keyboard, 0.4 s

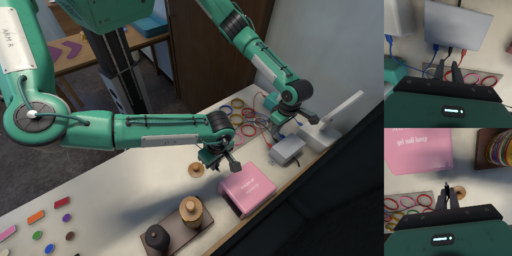R 51 571 291, 0 100 0, -79 0 -61, 9. L 320 599 458, -1 100 2, -83 0 -56, 19. Base. Camera 1479, -4 78 63, 100 5 0

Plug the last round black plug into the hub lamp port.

R> d8 f8 w2 e2 x9 L> d5 r14 k1 l1
